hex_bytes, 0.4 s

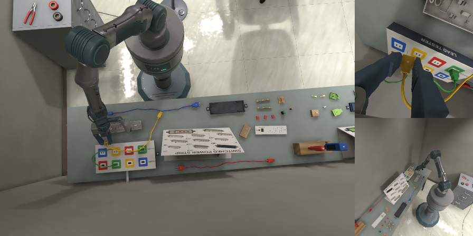R -381 1172 35, -2 83 -56, 98 12 15, 28. Base. Camera 1307, 1 99 14, 100 -1 0

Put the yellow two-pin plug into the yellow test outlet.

717915A7273A6F1935C99800800800
